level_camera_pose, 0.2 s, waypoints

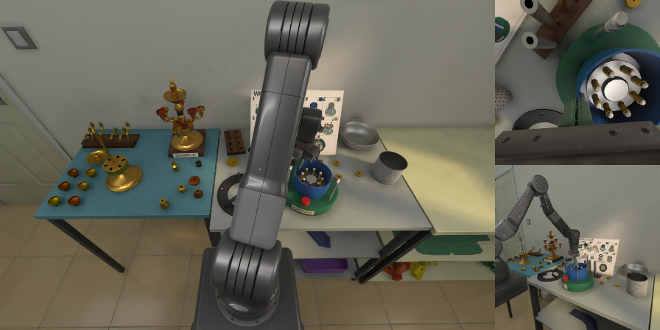R 204 675 601, 0 100 0, 72 0 -69, 1. Base. Head 0 48. Camera 1575, 0 75 67, 100 0 0
R551669400500600500572500431001 B500500500 E500500

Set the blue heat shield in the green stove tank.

R551669400500600500572500431016
